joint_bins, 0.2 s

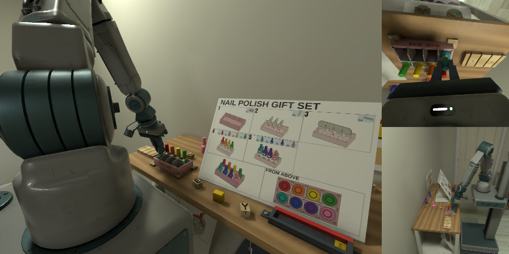R joints -70 35 -27 133 -76 -3 114, 383 279 70, 33 7 -94, -21 98 0, 15. Torso joints 605. Base. Camera 19 -290 341, 67 69 -27, 71 -70 -6

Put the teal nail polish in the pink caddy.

128 128 128 128 128 128 128 70 128 128 128 128
